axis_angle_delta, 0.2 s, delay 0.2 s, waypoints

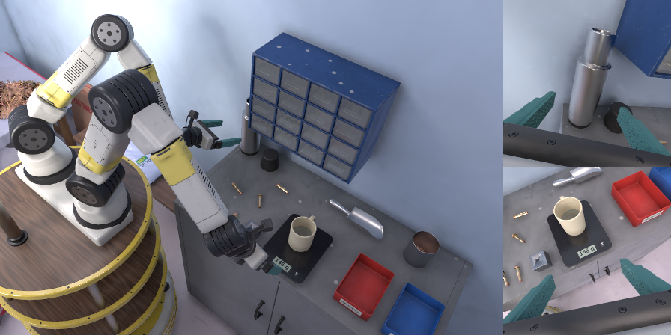R 239 -628 188, 49 -11 -87, -22 -98 0, 110. L 580 -220 158, 90 -22 -38, -24 -97 0, 105. Camera -236 -893 1152, 55 38 -75, 61 -79 5

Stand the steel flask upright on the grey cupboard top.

done
